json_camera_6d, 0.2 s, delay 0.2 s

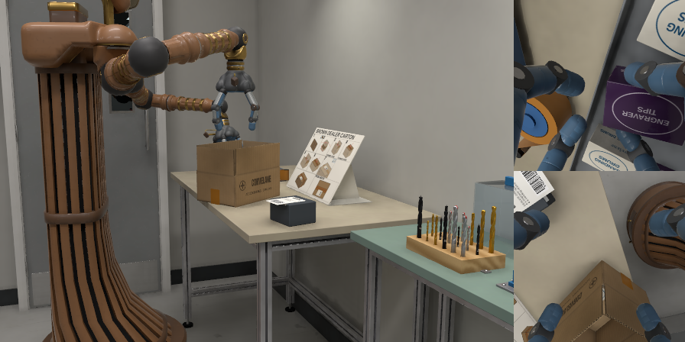R -71 -159 1854, 0 99 16, -71 -11 69, 132, tips 0 -76 179, 75 0 179, 0 76 179, -75 0 179. L -125 -45 2665, 21 97 -12, -96 22 16, 60, tips 0 46 178, 33 0 174, 0 -33 174, -46 -6 178. Base. Camera 467, 0 -99 -16
{"right": {"position": [-0.071, -0.159, 1.854], "rotation": [-0.701, 0.112, -0.704, -0.713, -0.111, 0.692], "gripper": 0.132, "thumb": [0.000, -0.076, 0.179], "index": [0.075, 0.000, 0.179], "middle": [0.000, 0.076, 0.179], "ring": [-0.075, 0.000, 0.179]}, "left": {"position": [-0.125, -0.045, 2.665], "rotation": [-0.187, -0.084, -0.979, -0.960, 0.225, 0.164], "gripper": 0.060, "thumb": [0.000, 0.046, 0.178], "index": [0.033, 0.000, 0.174], "middle": [0.000, -0.033, 0.174], "ring": [-0.046, -0.006, 0.178]}, "base": [0.000, 0.000, 0.000]}

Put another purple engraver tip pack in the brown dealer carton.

{"right": {"position": [-0.072, -0.159, 1.853], "rotation": [-0.701, 0.114, -0.704, -0.713, -0.110, 0.692], "gripper": 0.132, "thumb": [0.000, -0.075, 0.179], "index": [0.075, 0.000, 0.179], "middle": [0.000, 0.076, 0.179], "ring": [-0.076, 0.000, 0.179]}, "left": {"position": [-0.115, -0.116, 2.607], "rotation": [-0.144, -0.076, -0.987, -0.969, 0.215, 0.125], "gripper": 0.045, "thumb": [0.000, 0.036, 0.175], "index": [0.034, 0.000, 0.174], "middle": [0.000, -0.033, 0.174], "ring": [-0.032, 0.006, 0.173]}, "base": [0.000, 0.000, 0.000]}
